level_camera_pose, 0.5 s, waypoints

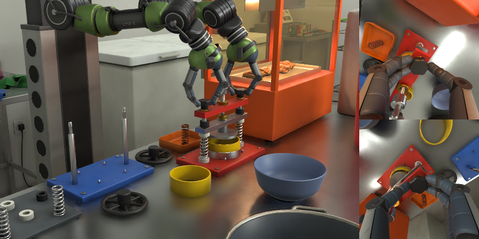R 65 293 1149, -2 100 0, -98 -2 -21, 27, tips 0 -25 145, 12 20 146, -12 20 146. L 178 297 1276, -1 100 1, 95 1 -32, 27, tips 0 24 145, 12 -21 146, -12 -20 146. Base. Camera 488, 0 29 96, 100 0 0
R516573537498600500402498479027t500500500i500500500m500500500 L545574569499600501595501468027t500500500i500500500m500500500 B500500500

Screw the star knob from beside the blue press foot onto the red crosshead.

R516573537500600500402500521014t500513496i500490497m500490497 L545574569500600500575500434013t500486495i500511496m500510497 B500499500
